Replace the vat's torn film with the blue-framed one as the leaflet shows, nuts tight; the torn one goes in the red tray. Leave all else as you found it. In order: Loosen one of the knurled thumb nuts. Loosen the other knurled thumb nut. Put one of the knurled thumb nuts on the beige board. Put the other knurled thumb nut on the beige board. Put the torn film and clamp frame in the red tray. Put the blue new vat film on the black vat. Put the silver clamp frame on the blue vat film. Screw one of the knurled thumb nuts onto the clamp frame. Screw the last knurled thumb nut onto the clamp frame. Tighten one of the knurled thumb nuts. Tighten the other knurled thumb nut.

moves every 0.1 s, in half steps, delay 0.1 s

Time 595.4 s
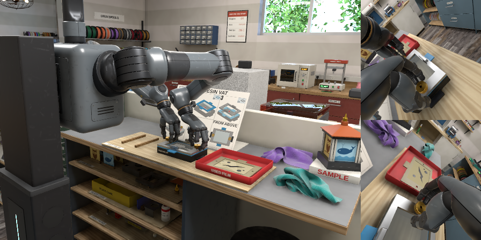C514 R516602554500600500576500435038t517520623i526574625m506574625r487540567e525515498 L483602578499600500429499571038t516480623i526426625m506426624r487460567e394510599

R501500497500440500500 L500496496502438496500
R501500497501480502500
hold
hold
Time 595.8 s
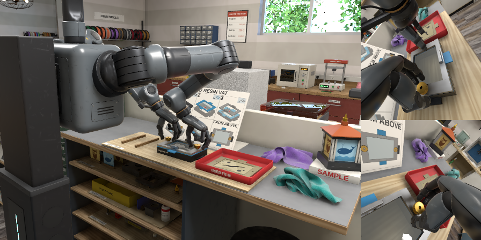C514 R516601553500600500598500478038t517520623i526574625m506574625r487540567e528509492 L484602577500600500404500529038t516480623i526426625m506426624r487460567e393500598

L497500499500500500500
hold
R499500498t500505501i499494500m500494500 L501500497500502500500t501495500i499505500m500505500
R498500501499502498500t500510501i499488500m500488500 L499500498t501490500i499511500m500511500
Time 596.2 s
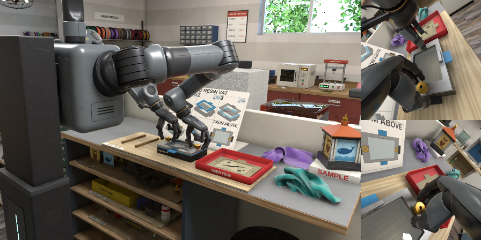C514 R516601554500600500598500478038t517520623i526574625m506574625r487540567e528509493 L483602577500600500404500529038t516480623i526426625m506426624r487460567e393500598

R497500502499504498500t500511500i499488499m500488499 L497500499500504500500t500489500i499512500m500512500
R498498501500506500500t500503499i500497499m500497499 L498500501500506500500t500500501i500501500m500501500
R498498501500514500500t500505498i500497498m500499498r500500498 L498500501498514501500t500498499i500501499m500500499r500500499
R498498501500526500500t501509497i500495498m500497498r500500497 L497500499500526500500t501494498i500503498m500502498r500500497
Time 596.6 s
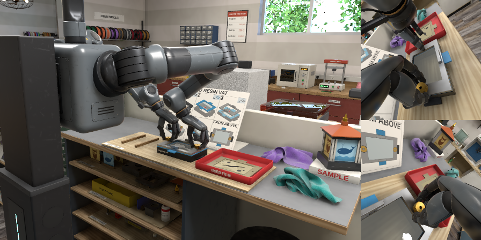C514 R516601554500600500596500474021t517528624i525566625m506565625r487540566e527510494 L484602577500600500406500533023t517473624i525434625m506434625r487460567e392502599

R498500501500550500500t501511497i499493498m500495498 L498500501500550500500t501490497i500505498m500505498
R499500503499582498500r500500497 L501500502500582500500r500500497
R501500502499602498500r500500497 L501500502498602501500i500505499m500505498r500500497
R501500502500606500500i499492499 L503500501498606501500t500492498i500506499m500506498r500500497
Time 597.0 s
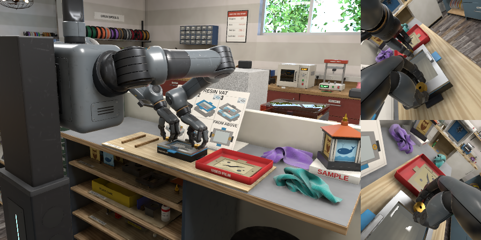C514 R516602554500600500579500439018t517530623i525566624m506564624r487540563e525515498 L483602577500600501425500566018t518470622i525435624m506434624r487460564e392510600

R501500502500608500500r500500497e488532516 L503500501500608500500r500500497
R501498502500610500500i499492498 L503500501500610500500m500505499r500500497e598524465
R501498502500608500500 L503500498500610500500t499491498
R501500502500608500500t502509498r500501498 L503500498501610502500r500499498
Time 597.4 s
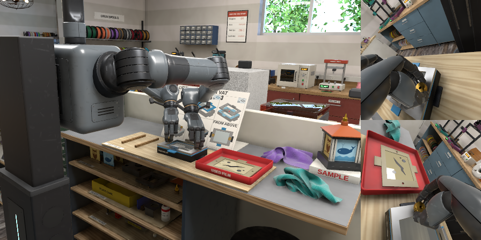C514 R516602554501600500509500400018t516530623i525566625m506564624r487541560e523523501 L483602578501600500497500600018t518470623i525436624m506435624r487460560e409518595

R502500499500606500500 L503498498501608502500
R502498499500608500500e525522451 L504498495503610501500
R502498499500608500500m500496499r500501499 L504500495503608501500i500504499r500499499
R502500499500610500500 L503498494503610501500
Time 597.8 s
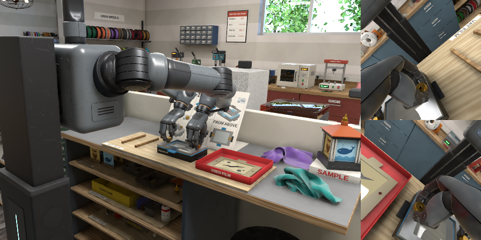C514 R516602554500600499426500433018t517530623i525566625m506564624r487542558e528530490 L484602578501600499578500562018t518471623i525437624m506435624r487459558e429520581

R502498499500608500500 L503498494503610501500
R501498497500608500500 L501500493501610502500e528452468
R501498497500608500500 L501498493500610500500
R501498497499608498500 L499498494500610500500
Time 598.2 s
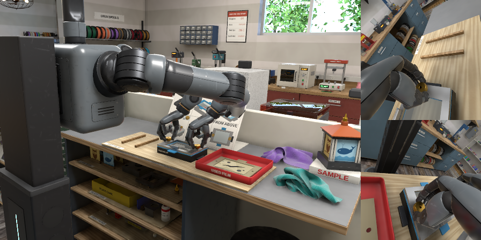C514 R516602553500600499400500500018t517530623i525566625m506563624r487542557e533532476 L484602577500600499600500494018t518470623i525436624m506435624r487458557e434513576

R500498496501610497500 L499498494502610499500
R498500497501606497500 L497498495502608499500
R498498497502582499500 L497498495501584502500
R498498497503538501500 L497500495501540502500
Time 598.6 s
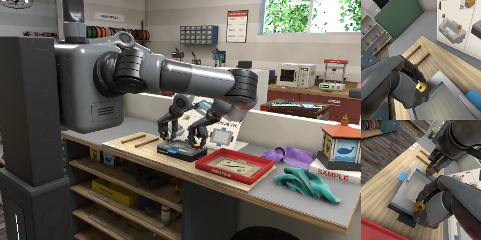C514 R516602553501600499432501574018t517530623i525566625m506563624r487542557e536527456 L484602577501600500563499423018t518470623i525436624m506435624r487458557e433500575

hold
hold
Rt501507498i499494498m500498499 L496498498499498498500t499493498i500504499m500504499r500499499
R499498498501492497500t500502500i500498500m500499500 L494498497499492498500t500498500i500501500m500501500r500499500
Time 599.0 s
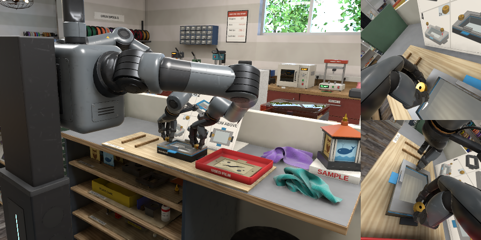C514 R516602553500600500446500584018t517530623i525566625m506563624r487542557e536525452 L484602576500600500549500413018t517470623i525436624m506435624r487458557e433498574

R502498499501478497500t500499500i500501500m500501500 L496498498500480500500t500501500i500499500m500499500r500501500
R502498499500462500500t500499500i500501500m500501500 L497498499500464500500t500501500m500499500r500501501
R500500500500432500500t500498500i500501500m500502500 L499500498502432499500t500501500i500498500m500498500
R500502500500404500500t500497500i500501500m500502500 L500500500502404499500t500502500i500498500m500497500
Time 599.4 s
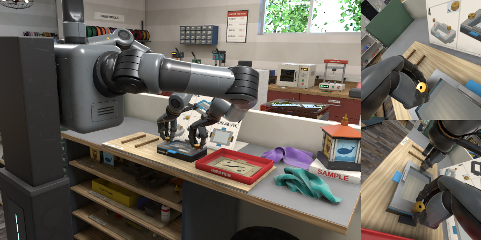C514 R517602553501600500433500574021t517529623i525568625m506565624r487542557e536527455 L483602576500600499562499421021t518472623i525434624m506434625r487458557e433500575

R499500503500394500500t500494500i500505500m500507500r500499501 L501502502500394500500t500505500i501494500m500494500r500500501e506554503
R499500503500392500500t500493501i501506500m500509500r500499505 L502502503499392498500t500507500i501493500m500494500r500501505
R498500504500392500500t500494500i500504499m500507500r500499505 L499500503499394498500r500501505
R497498502499390498500m500503500r500499506 L498500504499394498500t499504500i500498500r500501506
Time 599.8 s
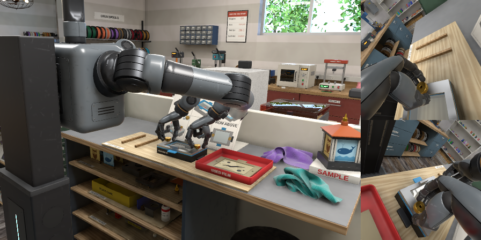C514 R517602553500600501400500496034t517522624i526574625m506573624r487541560e532533478 L484602576501600500600499498034t518478623i526427625m506427625r487459560e434514577

R497498502501392497500t500498500r500499505 L498500504499394498500r500500505
R499500503501392497500m500499500 L497500502499392498500
R498500501499390498500r500500502 L498500501499392498500r500500502
R498500501499390498500 L498500501499392498500e433496552
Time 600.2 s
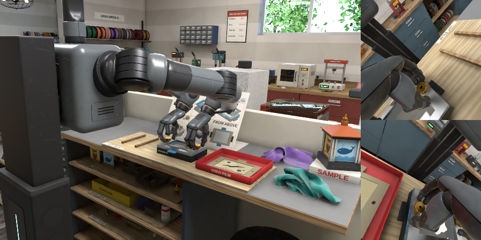C514 R517602554500600501428501431038t517520624i526574624m506574624r487540566e527531492 L484602577501600500577499564037t517480623i526426625m506426625r487459566e428519583

R498500501501390497500i500500501 L498500501499390498500
R497500499501392497500 L496500500499392498500
R498500497501392497500 L496498498499394498500
R499500498501392497500 L497498499499394498500
